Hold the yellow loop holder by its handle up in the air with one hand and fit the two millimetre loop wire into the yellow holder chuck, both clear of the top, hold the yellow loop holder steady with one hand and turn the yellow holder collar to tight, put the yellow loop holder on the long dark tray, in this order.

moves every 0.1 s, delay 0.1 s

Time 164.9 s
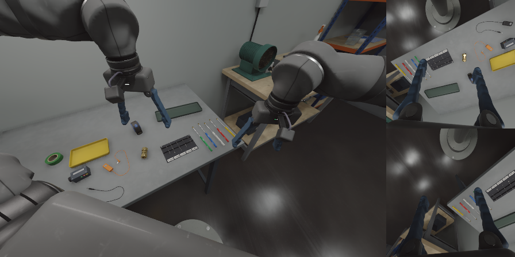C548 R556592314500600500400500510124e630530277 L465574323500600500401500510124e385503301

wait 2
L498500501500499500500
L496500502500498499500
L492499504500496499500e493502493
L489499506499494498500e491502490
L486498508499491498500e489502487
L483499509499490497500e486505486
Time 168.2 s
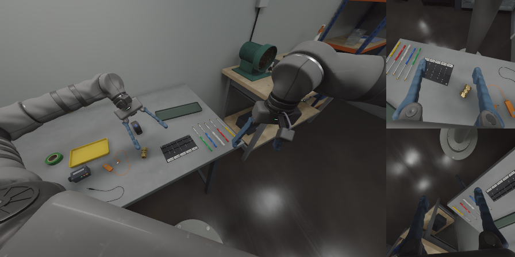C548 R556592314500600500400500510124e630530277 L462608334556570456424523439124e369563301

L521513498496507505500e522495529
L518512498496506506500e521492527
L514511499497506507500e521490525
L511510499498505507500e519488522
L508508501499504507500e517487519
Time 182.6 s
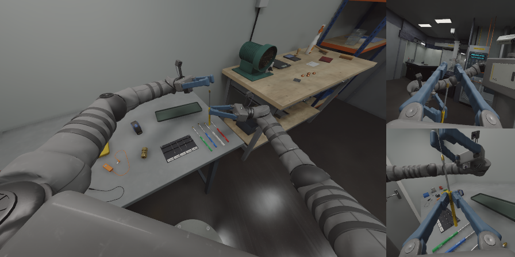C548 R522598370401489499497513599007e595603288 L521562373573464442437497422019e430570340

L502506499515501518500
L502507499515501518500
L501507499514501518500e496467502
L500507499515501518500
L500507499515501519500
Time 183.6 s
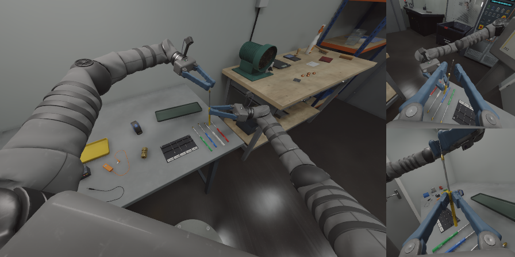C548 R521598370401489499497513599007e595603288 L522568372572534440437496422019e428543341

L500506500514501518500
L500506500515501519500
L500506501515501519500
L499506500515501518500
L499506501515501518500e511469493
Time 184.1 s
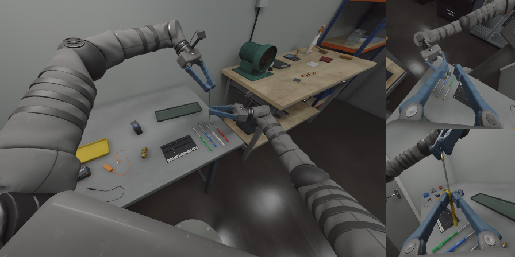C548 R521598370401489499497513599007e595603288 L522571372560562449437496422019e431531340

L499506500515501518500e513468492
L499505500515501519500
L499505501514500519500
L499505501514500518500
L498505501515501518500
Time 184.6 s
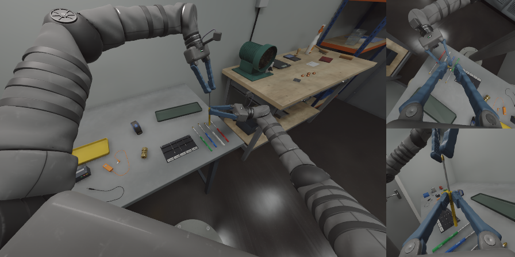C548 R521598370401489499497513599007e595603288 L521574372538585465437496422019e437518337

L498505501515501518500
L499504501515501519500
L499504501510489517500
L500502500503467514500
L499501500498447510500
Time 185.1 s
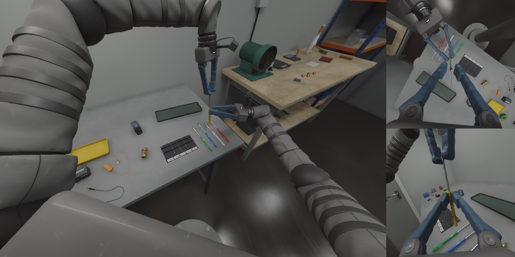C548 R522598370401489499497513599007e595603288 L521576373510599487440496420019e446508332

L500500500496436508500
L500500500495433508500e504492495
L500500500495433508500
L500500500495433508500
L500499500495432507500
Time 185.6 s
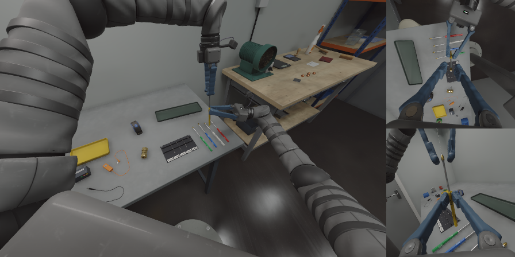C548 R522598370401489499497513599007e595603288 L520576373507599489527488405019e449505330

L500500500495432507500
L500500500495432507500e499500500
L500500500495433508500
L500500500495433508500
L500500500496445506500e500499500
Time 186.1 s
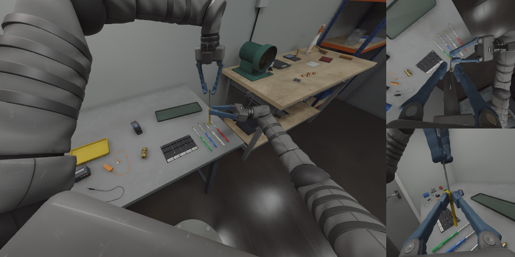C548 R521598370401489499497513599007e595603288 L520576373507599489597490476019e449503330

L501500500498467504500e499501501
L500500500
hold
hold
L500500500500500500500
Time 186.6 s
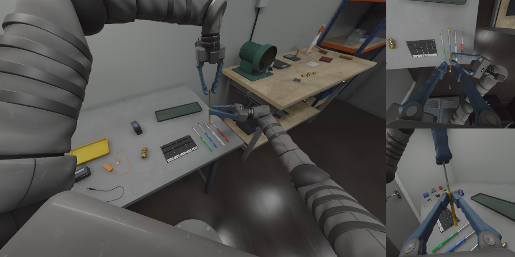C548 R521598370401489499497513599007e595603288 L520576373507599489597496526019e449503330

hold
L500500500500500500488
hold
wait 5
L499500499
L499500499501512498500
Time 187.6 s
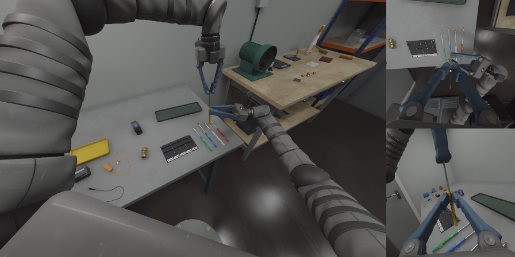C548 R521598370401489499497513599007e595603288 L520576373507599489597496526006e449503330

L499500499503534496500
L499500500504554494500
L500500500504564493500
L500500500504566493500
L500500500505567493500
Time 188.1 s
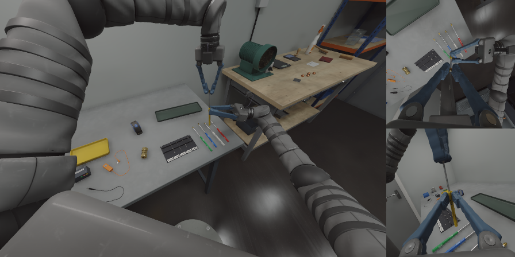C548 R521598370401489498497513599007e595603288 L520576372507599489596490472006e448505331

L500500500505567492500
L500500500505568492500
L500500500505567492500e499502501
L500500500505567493500
L500499500505567493500
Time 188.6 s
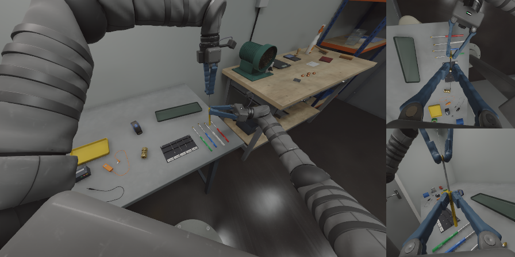C548 R522598370401489499497513599007e595603288 L520576372507599489514488402006e447507332

L500500500505568493500
L500500500504568492500
L500500500504568492500
L500500500505567492500
L500500500505567493500
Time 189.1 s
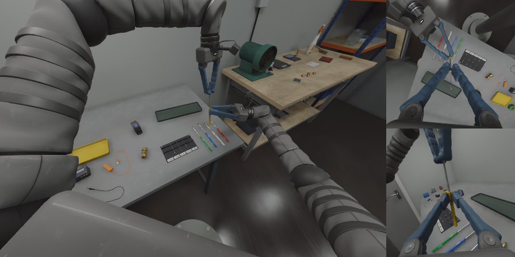C548 R522598370401489499497513599007e595603288 L520576372507599489421499438006e446509333

L500500500505567493500
L500500500505567493500
L500500500504555494500
L500500500502533496500
L500500500501514499500
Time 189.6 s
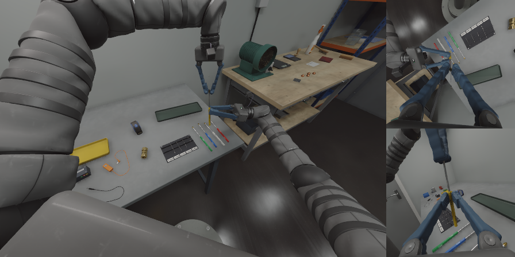C548 R522598370401489499497513599007e595603288 L520576372507599490404510528006e445511334

hold
hold
hold
L500500500500500500511
hold
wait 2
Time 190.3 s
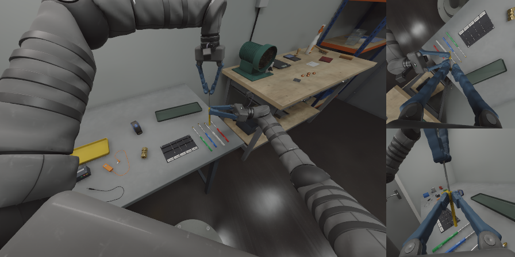C548 R521598370401489499497513599007e595603288 L520576372507599490407510534006e445511334

hold
hold
L500500500499488501500
L500500500497467503500e502496498
L500500500496448505500
